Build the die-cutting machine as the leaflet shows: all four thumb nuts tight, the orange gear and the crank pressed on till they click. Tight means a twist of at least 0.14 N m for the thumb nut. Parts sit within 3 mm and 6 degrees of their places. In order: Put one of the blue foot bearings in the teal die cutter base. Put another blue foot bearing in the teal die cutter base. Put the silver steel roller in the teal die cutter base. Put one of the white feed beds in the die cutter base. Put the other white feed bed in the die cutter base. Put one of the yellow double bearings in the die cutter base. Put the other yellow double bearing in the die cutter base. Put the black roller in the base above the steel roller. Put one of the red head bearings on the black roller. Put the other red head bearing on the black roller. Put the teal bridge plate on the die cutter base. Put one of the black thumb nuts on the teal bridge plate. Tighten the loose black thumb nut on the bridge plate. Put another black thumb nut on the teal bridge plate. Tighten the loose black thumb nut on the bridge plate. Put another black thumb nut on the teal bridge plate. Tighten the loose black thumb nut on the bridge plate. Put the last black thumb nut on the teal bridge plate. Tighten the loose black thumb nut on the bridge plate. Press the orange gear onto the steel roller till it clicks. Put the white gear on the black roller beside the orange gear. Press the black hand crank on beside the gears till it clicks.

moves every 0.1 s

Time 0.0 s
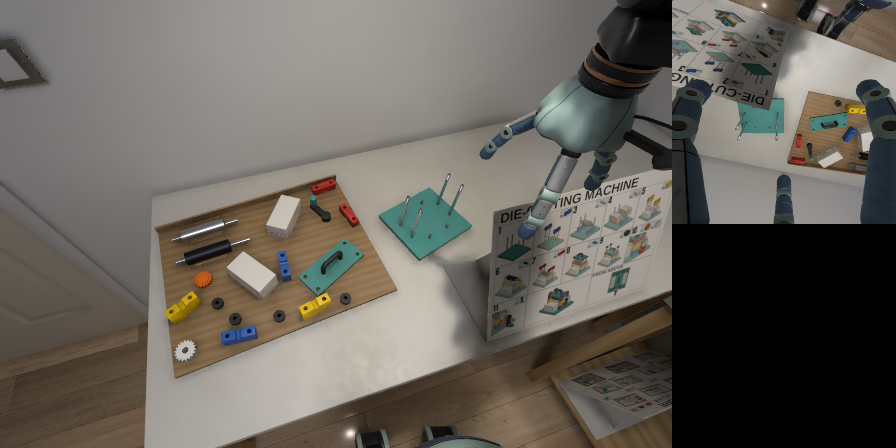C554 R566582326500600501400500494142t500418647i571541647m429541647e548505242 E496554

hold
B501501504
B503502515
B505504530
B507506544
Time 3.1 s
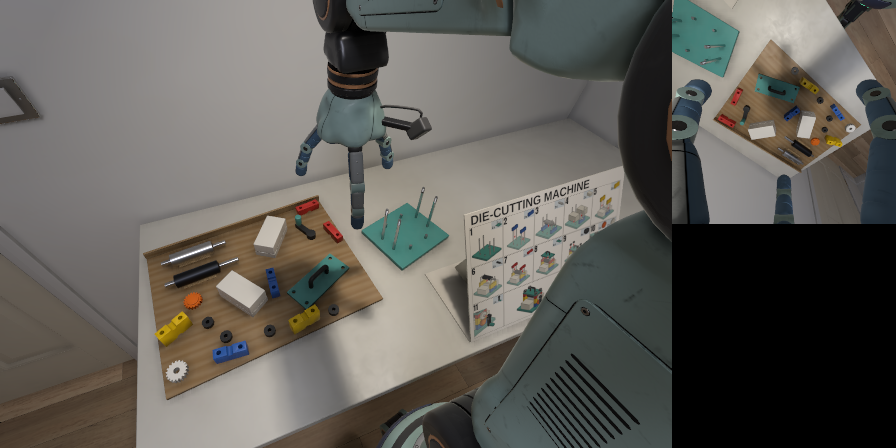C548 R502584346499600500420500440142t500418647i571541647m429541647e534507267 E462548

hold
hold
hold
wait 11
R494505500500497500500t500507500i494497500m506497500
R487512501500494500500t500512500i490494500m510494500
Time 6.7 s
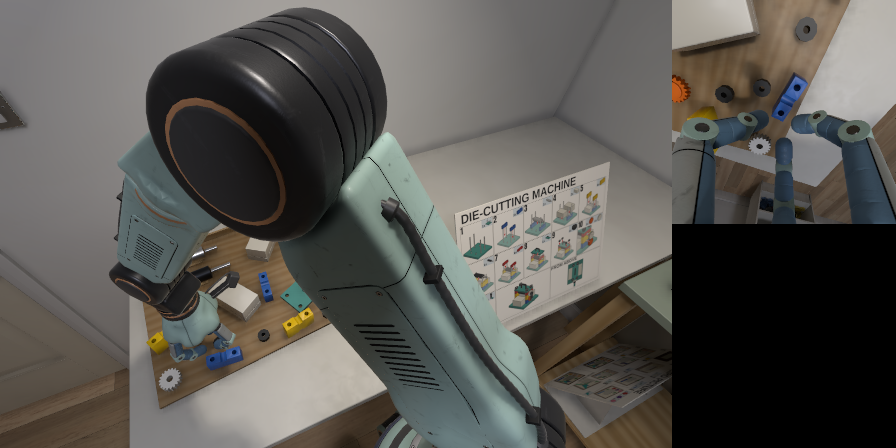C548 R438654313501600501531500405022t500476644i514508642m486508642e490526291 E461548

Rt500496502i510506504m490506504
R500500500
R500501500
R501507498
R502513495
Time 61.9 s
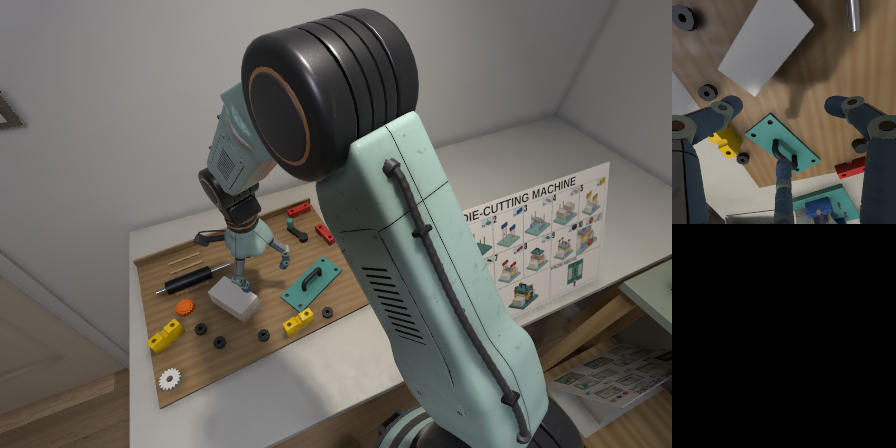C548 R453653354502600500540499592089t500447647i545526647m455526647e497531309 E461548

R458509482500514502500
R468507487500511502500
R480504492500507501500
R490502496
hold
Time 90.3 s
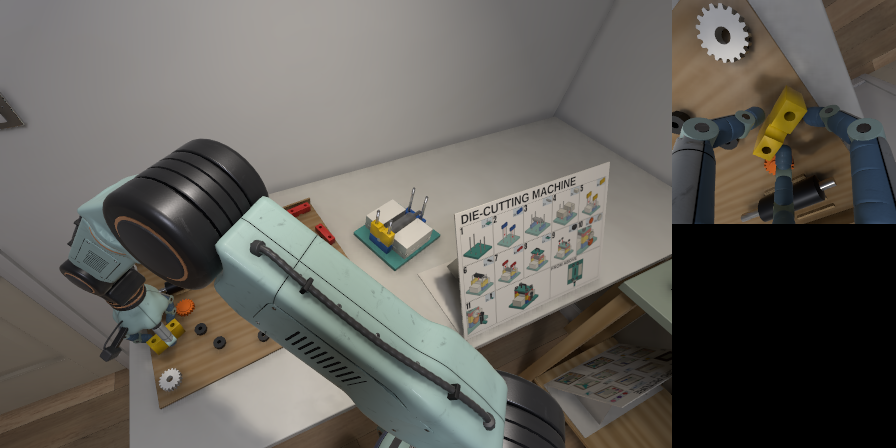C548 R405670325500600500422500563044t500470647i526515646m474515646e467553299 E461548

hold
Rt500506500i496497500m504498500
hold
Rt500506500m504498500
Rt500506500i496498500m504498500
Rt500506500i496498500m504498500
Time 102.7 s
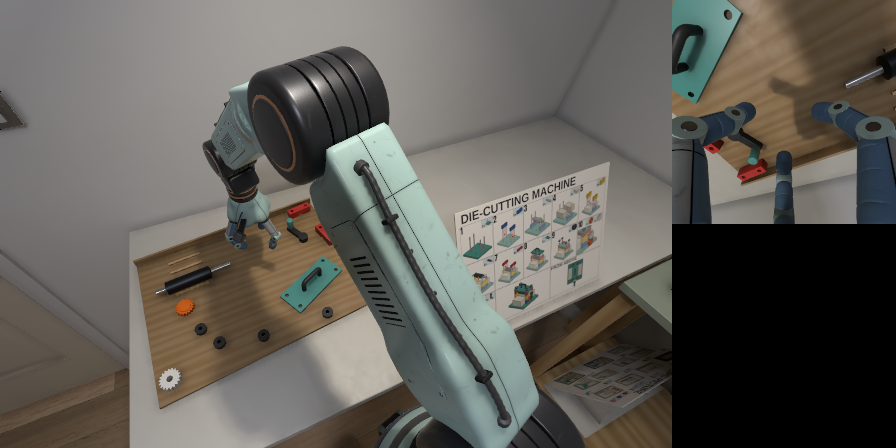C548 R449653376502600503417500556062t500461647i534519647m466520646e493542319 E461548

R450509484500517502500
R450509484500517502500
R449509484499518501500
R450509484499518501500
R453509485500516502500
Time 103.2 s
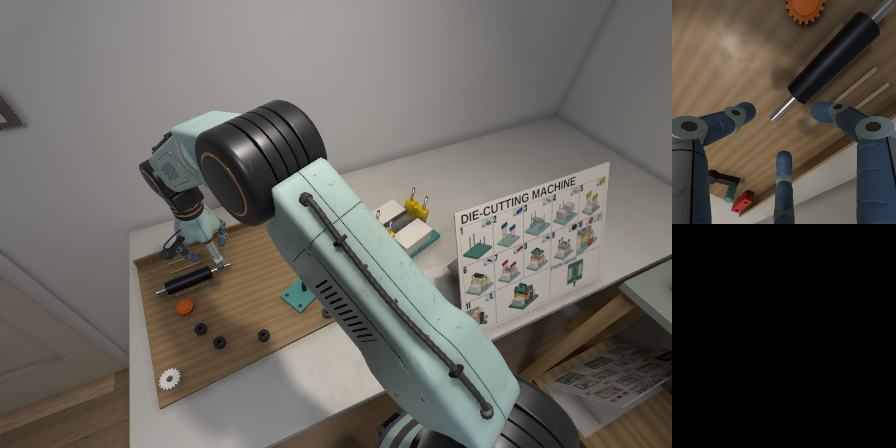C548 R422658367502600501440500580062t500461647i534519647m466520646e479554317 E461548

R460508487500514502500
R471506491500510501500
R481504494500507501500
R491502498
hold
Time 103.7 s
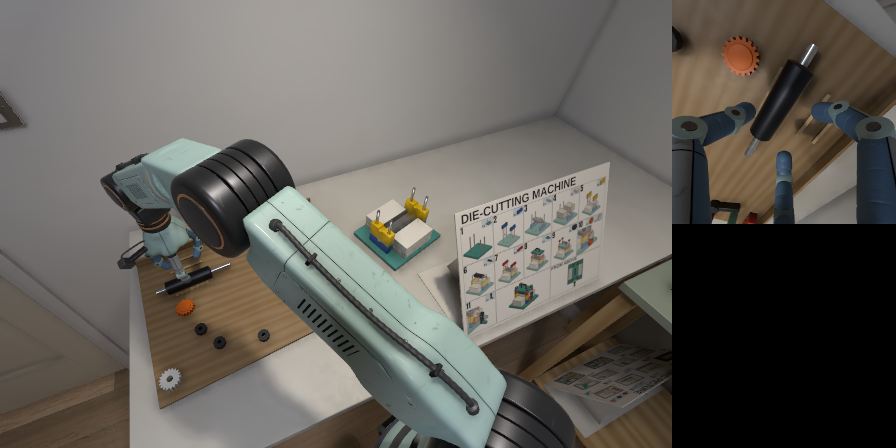C548 R408661363500600501454500589062t500461647i534519647m466520646e471563315 E461548

hold
hold
R499507500499500500500
R498515499
R499522499
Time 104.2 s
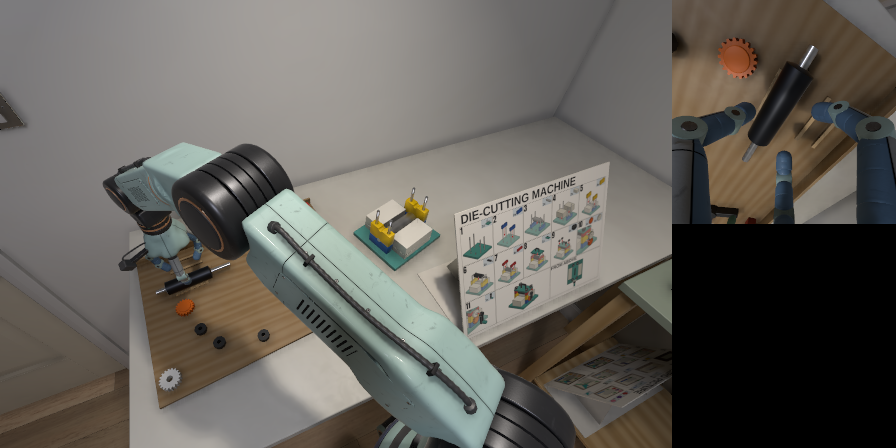C548 R407664363500600500454500589062t500461647i534519647m466520646e470565316 E461548

R499523499
R500520500
R500514500
R500508500
hold
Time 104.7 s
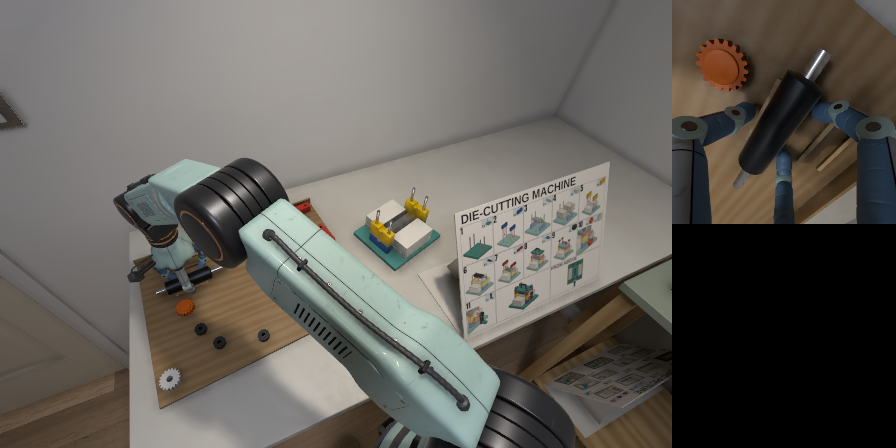C548 R407673363500600500454500589062t500461647i534519647m466520646e469571317 E461548

hold
Rt500505500i495497500m504498500
hold
Rt500505500i495497500m504498500
Rt500505500i495497500m504498500
Rt500505500i495497500m504498500
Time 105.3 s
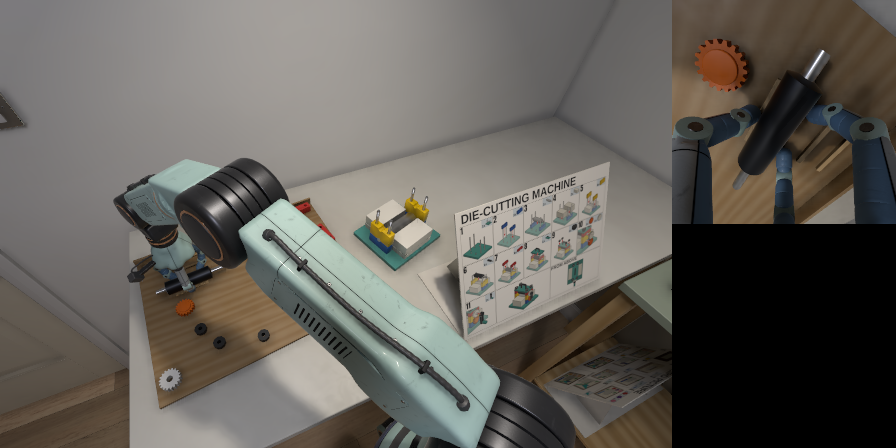C548 R407673363500600500454500589051t500466647i528516647m471517646e469571317 E461548

Rt500501500i495497500m504498500
Rt500499500i495497500m504497501
Ri495497500
Ri495497499m504497500
Ri495497500m505497500
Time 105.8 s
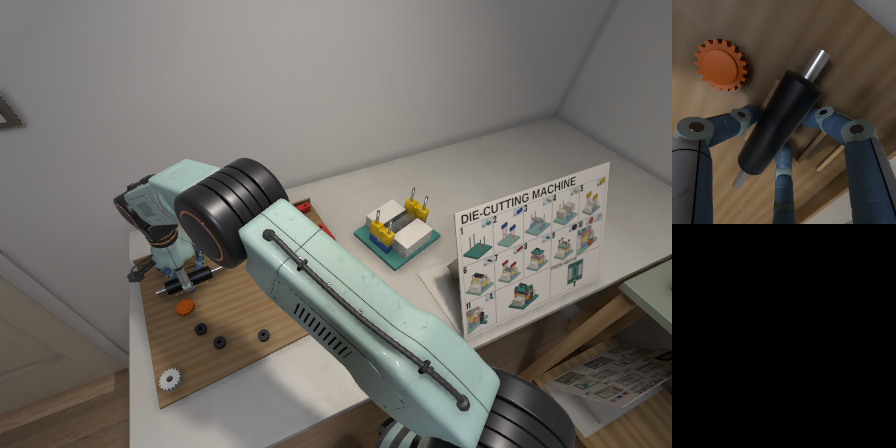C548 R407673363500600500454500589042t500466647i521513647m476514647e469571317 E461548

Ri495497500m505497500
Ri495497500m505497500
Ri494496499m506497499
Ri499498499m506496499
Rm506496499
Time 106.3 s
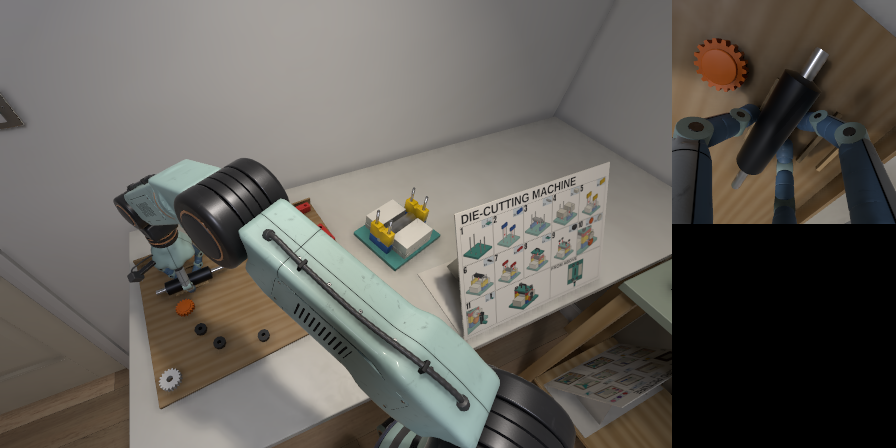C548 R407673363500600500454500589035t500465647i517511648m482512647e469571317 E461548

hold
Rm505495499
Rm505495499
Rm506494499
Rm506494499
Rm507493498
Rm507493498
Rm508492498
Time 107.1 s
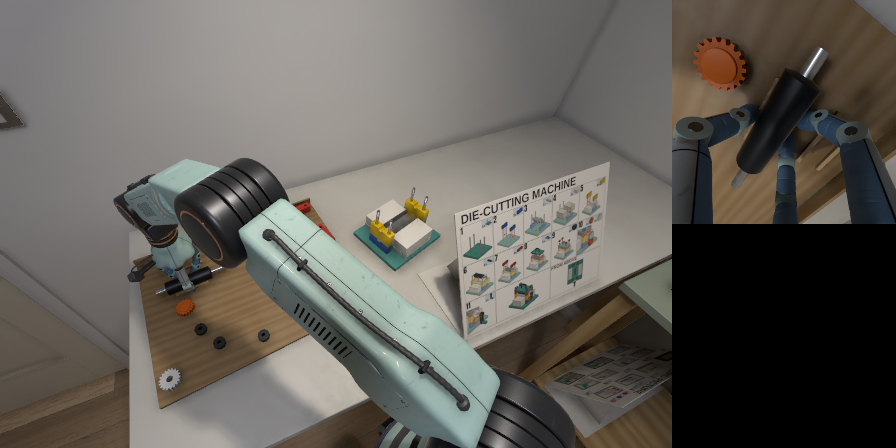C548 R407673363500600500454500589032t500465647i518511647m488511649e469571317 E461548

hold
Rt500503499i499498499m504493497
Rt500511496i489493494m513488490
Rt500519493i479487488m523483482
Rt500525490i474484482m528479476
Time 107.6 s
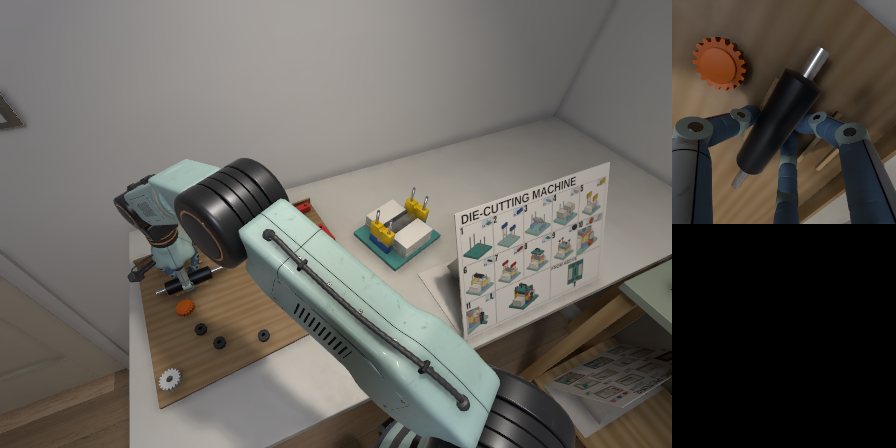C548 R407673363500600500454500589025t500467646i512511645m495510647e469571317 E461548

Rt500523491i479484485m523479479
Ri482485486
hold
hold
R502491499
R505482500
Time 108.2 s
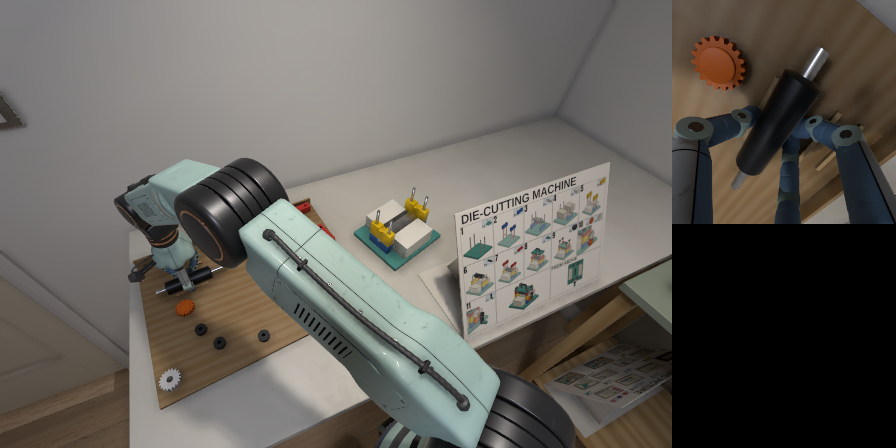C548 R407673363500600500454500589021t500467646i509509643m498509645e469570317 E461548

R517474504
R531472509500499500500
R546472514499498500500m519481482
R554477516499497500500
R558481517
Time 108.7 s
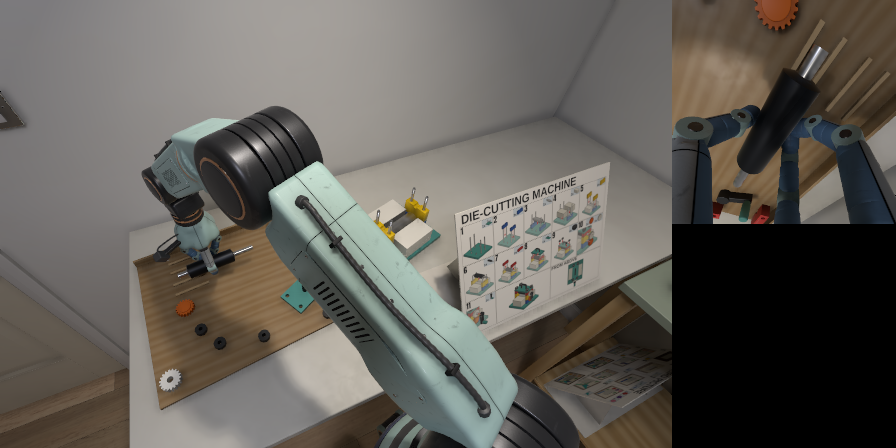C548 R426661368499600500452499588021t500466646i509509643m498509645e481553318 E461548

R558482517500498499500
R558481517500497499500
R558481517499497499500
R558482516499498499500
R558482517500498499500
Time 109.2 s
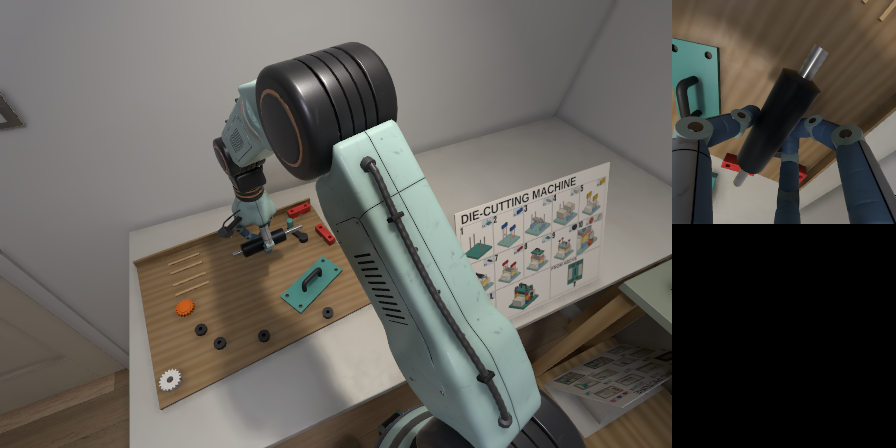C548 R457652377499600500448499585021t500466646i509509643m498509645e498539319 E461548

R558482518500497499500
R557482517
R558482517500498499500
R557483517500497499500
R558482517
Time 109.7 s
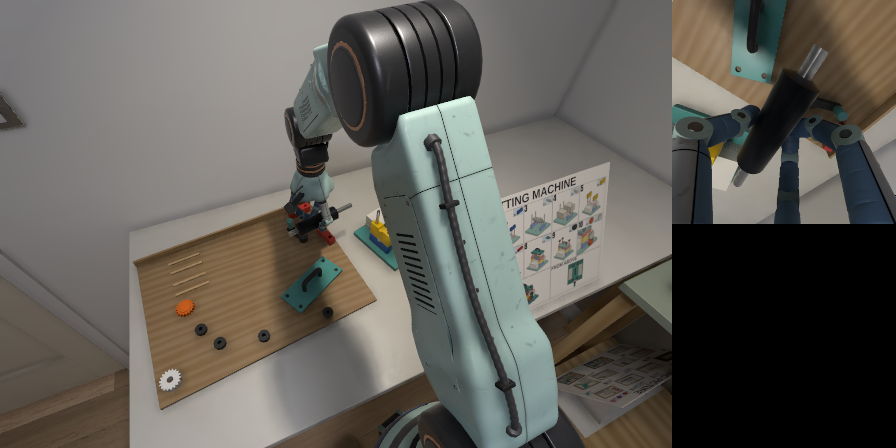C548 R489644386499600501444499583021t500466646i509509643m498509645e513531319 E461548

R557482517499498499500
R558482517499497499500
R558482518500497499500
R558482517500498499500
R556483516500498499500
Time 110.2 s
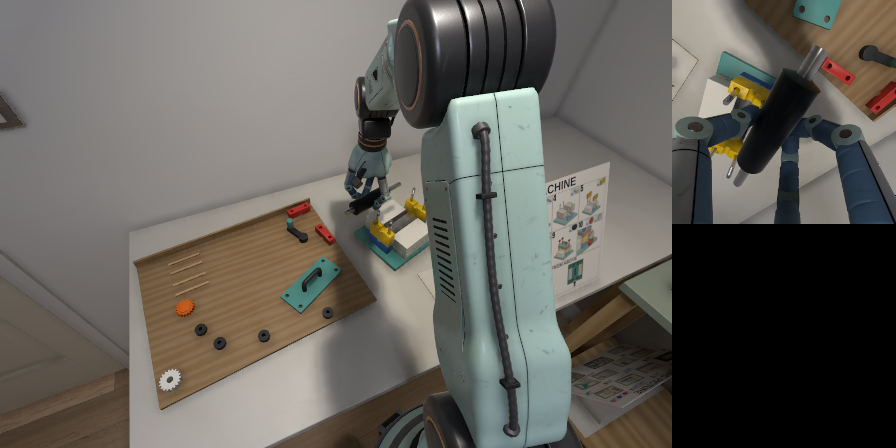C548 R521635395499600500440499580021t500466646i509509643m498509645e527529321 E461548

R551488515500498500500
R543495513
R529509508500499499500
R514521504
R504523501
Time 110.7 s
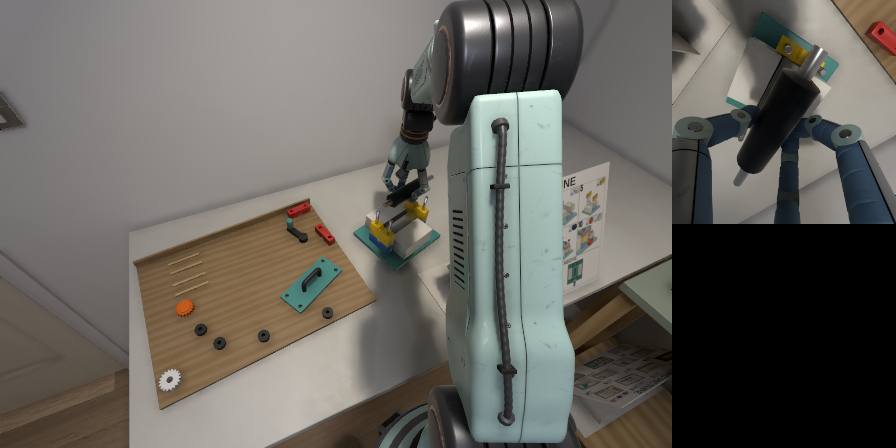C548 R540638401499600500438499578021t500466646i509509643m498509645e535532326 E461548

R500517500
R500508499
R500501499
hold
hold
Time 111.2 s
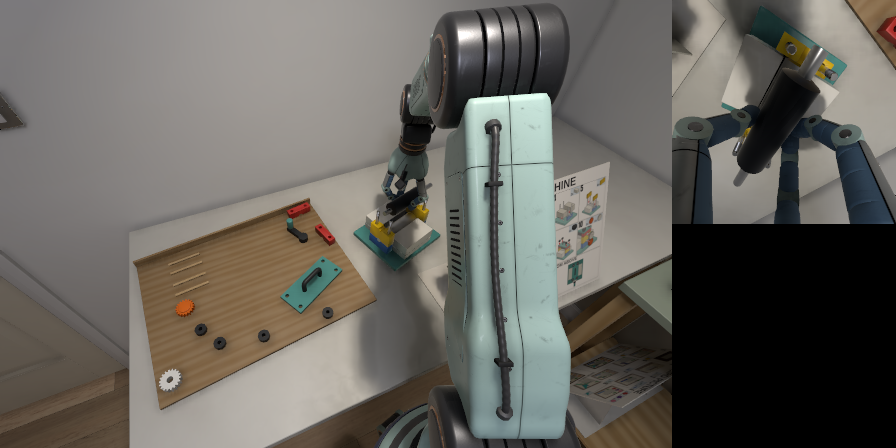C548 R541643401499600500438499578021t500466646i509509643m498509645e535534328 E461548

R499502501502501497500
R497508502503502496500
R497516502502502497500
R498522501501501498500
R500522500t500524491i482487487m519482482
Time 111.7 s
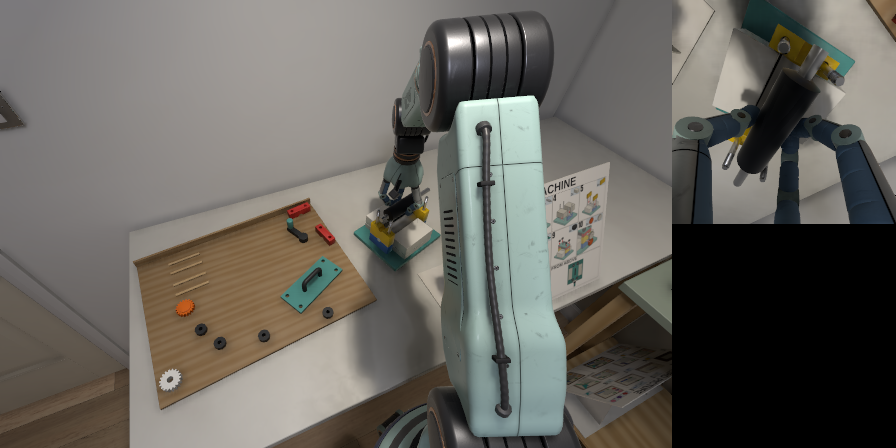C548 R540651402504600503440499580021t500466646i509509643m498509645e533537330 E461548

R500516499
R500511499
R500509499t500518494i486490491m515487488
R500505500t500506498i495497497m505495496
Rt500499500i501500500m499501500
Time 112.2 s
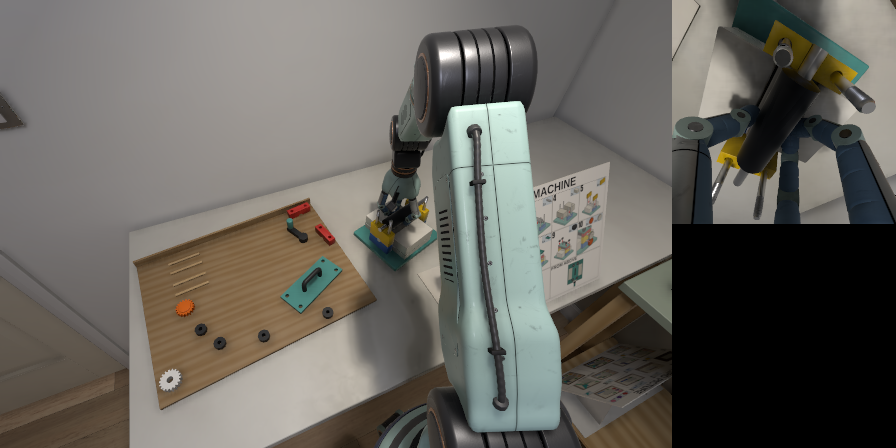C548 R540658402504600504440499580022t500465647i509509644m498509645e533540333 E461548

Rt500497500i503502500m497502500
Rt500496500i504502500m496502500
Rt500487500i520509502m476510501
Rt500486499i521509502m470511500
Rt500493500i517507502m476508501
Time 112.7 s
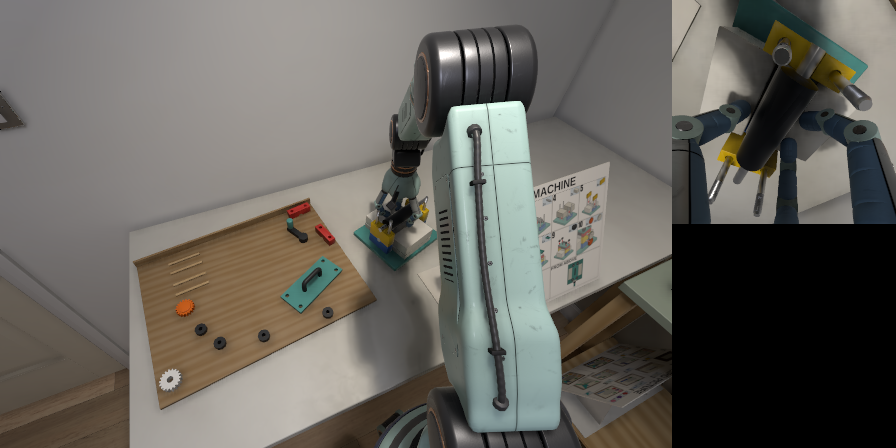C548 R540658402504600504440499580053t500453647i525516646m480516646e533540333 E461548

Rt500503500
Rt500509500m496500500
Rt500510500
Ri501500500
Rm499500500
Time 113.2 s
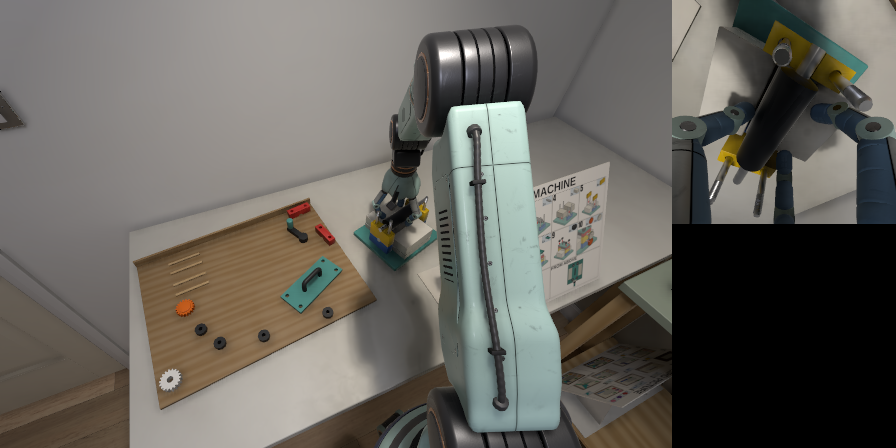C548 R540658402504600504440500580060t500461647i532519646m467519646e533540333 E461548

hold
hold
hold
R500491500
R500481500
R499468500
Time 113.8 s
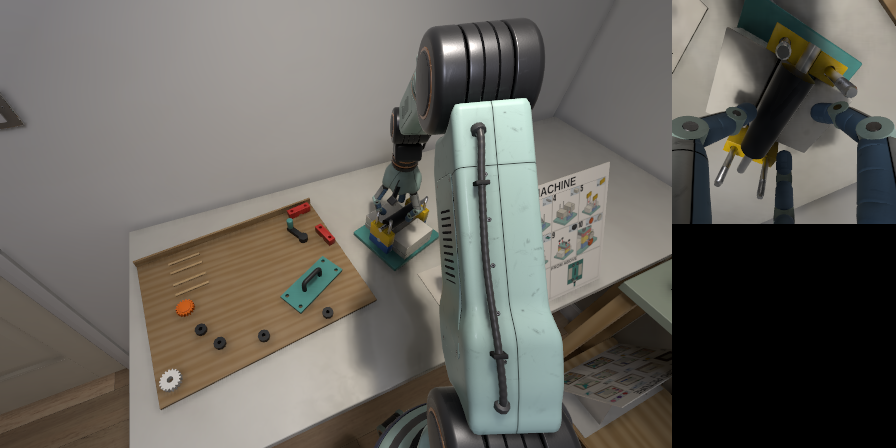C548 R540652402504600504440500580060t500462647i533519646m467519646e533538332 E461548

R498460500500498500500
R491466499500491500500
R483479498499484500500t500505500i496498500m504498500
R474493497498477500500
R468501497498471500500t500505500m504498500
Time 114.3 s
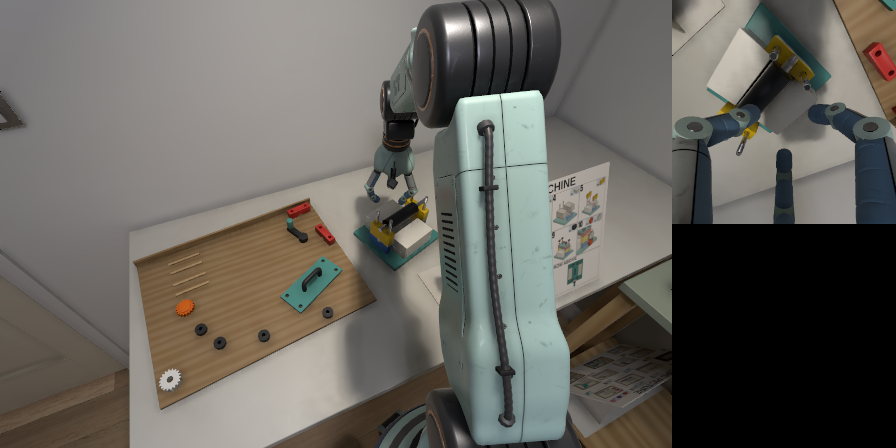C548 R531640401503600504420500560053t500466647i530517646m470518646e530532325 E461548

R465505497498469500500t500505500i496498500m504498500
R465505496498468500500i497498500m504498500
R465505496498468500500t500505499i494496499m506496499
R465505496498468501500t500501500i499499500m502499500
R465505496499468501500
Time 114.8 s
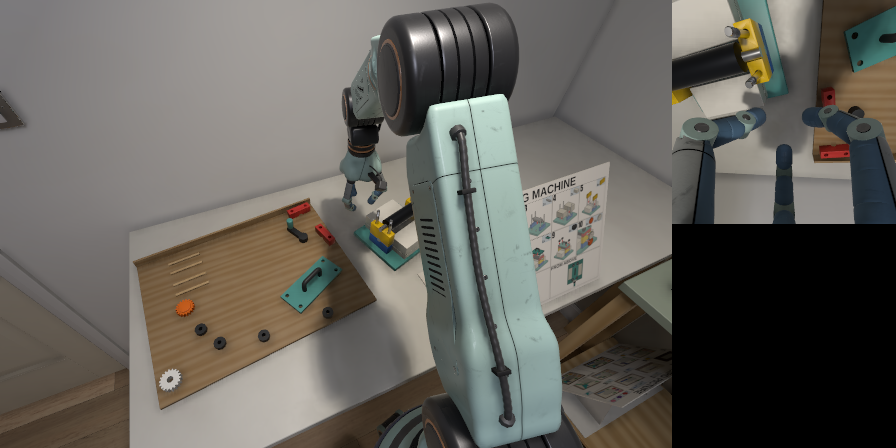C548 R512643399501600502400501503042t500471646i525514646m475515646e523534326 E461548

R465505496499468501500i501501501
R465505496499468501500t500499500
R467507496499470501500
R472513497499475501500
R480520498499482501500
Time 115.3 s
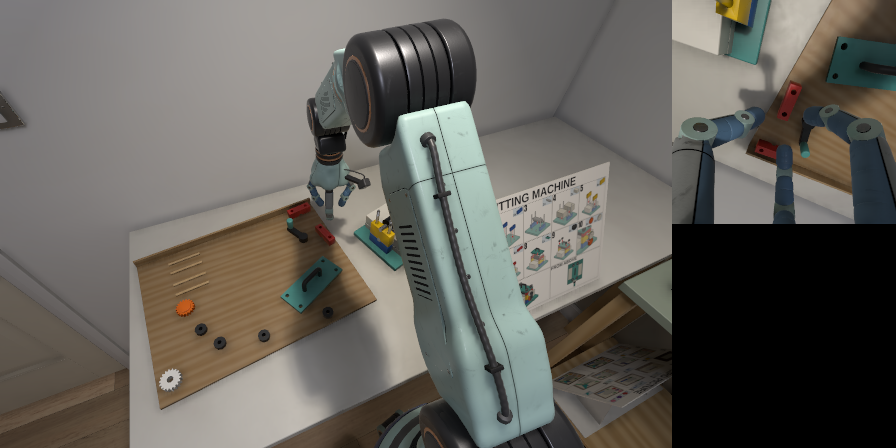C548 R495648397500600500413500452044t500470646i526515647m475515646e515537327 E461548

R489525499500489501500
R496527500
R499525500
R500520499
R500510499500500500500
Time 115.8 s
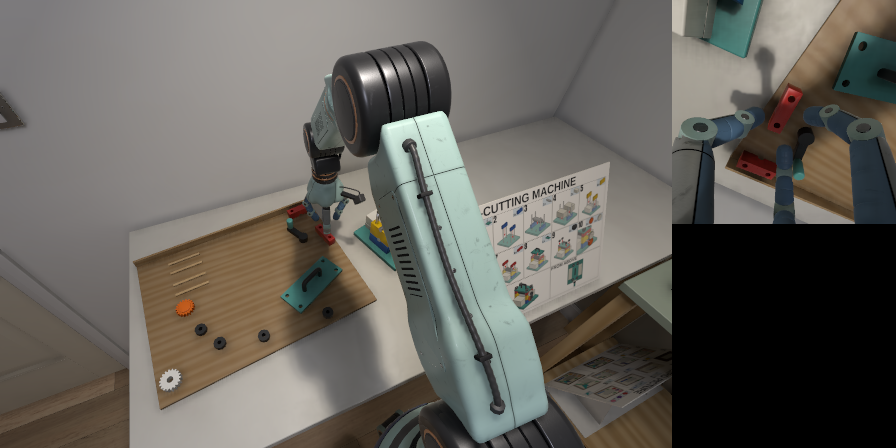C548 R493660397500600500416500446044t500470646i526515647m475515646e512544332 E461548

R500503500
hold
R501500500
hold
hold
R495504500500496500500
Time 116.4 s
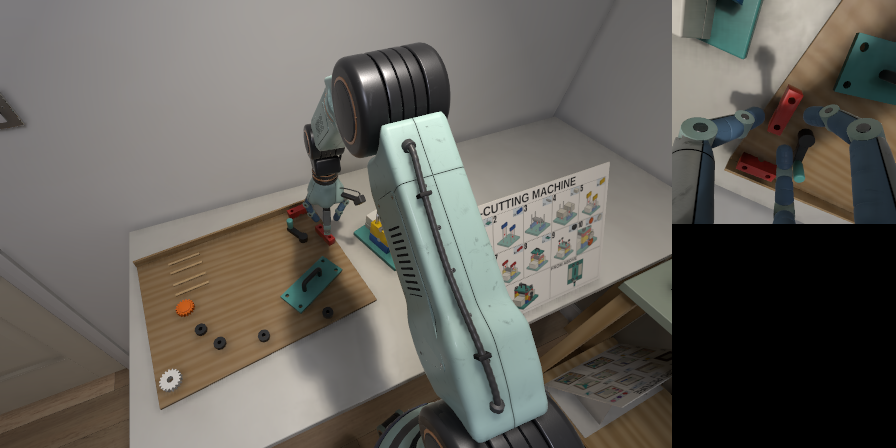C548 R493661397500600500416500446044t500470646i526515647m475515646e512544332 E461548

R491510499500493500500
R492519499500495500500
R497525500500498500500
R499524500500499500500
R500517500
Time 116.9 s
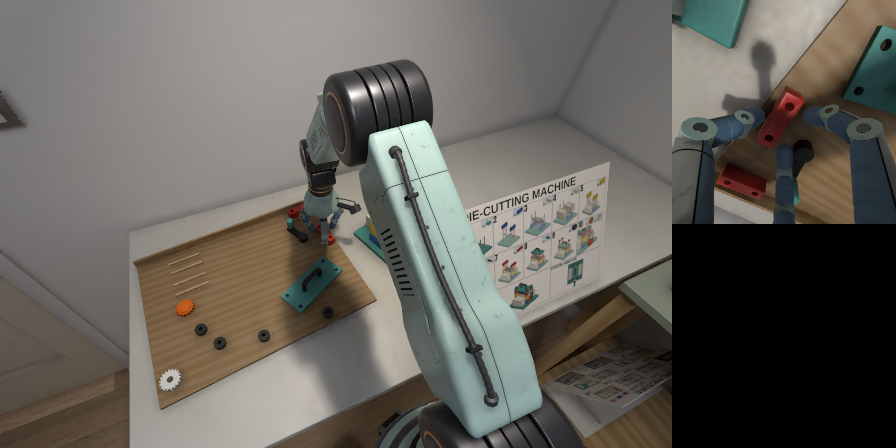C548 R490670397500600500420500440044t500470646i526515647m475515646e510550335 E461548

R500509500
hold
hold
Rt500505500i495497500m503498500
hold
